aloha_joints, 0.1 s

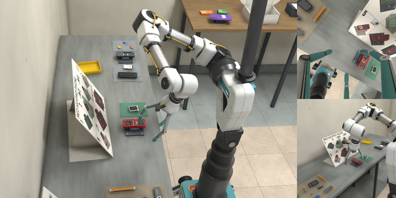R joints 121 12 -96 119 -86 91 12, 388 34 145, 36 -14 -92, 1 -99 15, 106, tips 0 -61 200, 51 30 200, -51 30 200. Torso joints 294. Camera 666 1150 1266, -17 -75 -64, -98 16 7
[2.113, 0.217, -1.680, 2.080, -1.502, 1.587, 0.217, 0.61, 0.000, -0.061, 0.200, 0.051, 0.030, 0.200, -0.051, 0.030, 0.200, 0.294]

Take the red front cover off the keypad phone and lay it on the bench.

[2.034, 0.428, -1.688, 2.112, -1.488, 1.552, -0.108, 0.67, 0.000, -0.066, 0.199, 0.057, 0.033, 0.199, -0.057, 0.033, 0.199, 0.294]
